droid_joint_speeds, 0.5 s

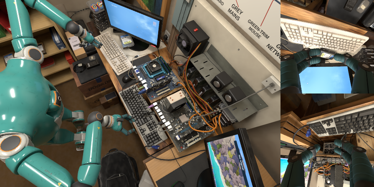R joints 96 66 -80 129 39 -84 0, 545 -178 918, 71 -11 -70, 3 99 -12, 36, tips 0 -27 145, 12 26 147, -12 26 147. L joints 51 127 -52 136 66 -44 -3, 400 468 920, 46 22 -86, -50 87 -4, 30, tips 0 24 130, 12 -23 131, -12 -23 131. Torso joints 427. Base. Camera 542 -369 1776, 9 41 -91, 98 -18 2

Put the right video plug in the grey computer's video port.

[0.00, -0.03, 0.00, -0.05, 0.01, 0.01, -0.02, 0.72, 0.000, 0.000, 0.000, 0.000, 0.000, 0.000, 0.000, 0.000, 0.000, -0.01, -0.04, 0.01, -0.05, 0.02, -0.01, -0.04, 0.76, 0.000, 0.000, 0.000, 0.000, 0.000, 0.000, 0.000, 0.000, 0.000, 0.000, 0.073, 0.031, -0.187]
